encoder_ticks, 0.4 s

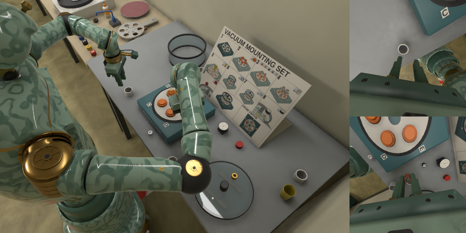R joints 89 39 -79 104 -137 120 -53, 489 -176 142, 1 -1 -100, 97 -25 1, 17. L joints 79 46 -75 128 122 -123 78, 383 172 114, 1 0 -100, -69 -72 -1, 30. Torso joints 297. Base. Camera 209 -588 842, 28 51 -81, 83 -55 -6
3064,2494,1155,3227,485,3413,1444,17,2947,2572,1200,3507,3434,649,2937,30,297,0,0,2048

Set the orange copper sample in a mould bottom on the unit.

3084,2310,1141,3157,473,3428,1548,0,2946,2573,1201,3508,3434,650,2937,30,297,0,0,2048
